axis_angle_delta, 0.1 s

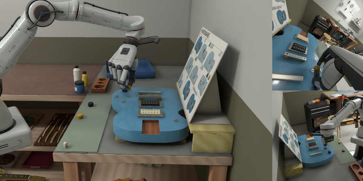R 594 -186 97, -1 1 -100, -84 -54 0, 8, tips 24 45 154, 25 85 156, 9 64 89, -14 60 80, -31 59 72. Base. Camera -5 -1145 512, 52 78 -35, 83 -56 0

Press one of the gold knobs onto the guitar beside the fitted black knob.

position: 0.2 0.0 -1.0; rotation: -0.56 -0.58 0.60 1.3; gripper: 0.0; thumb: 0.1 1.0 -0.4; index: 0.2 -1.0 -0.4; middle: 0.0 0.0 0.0; ring: 0.0 0.0 0.0; little: 0.1 0.0 0.0
base: 0.0 0.0 0.0
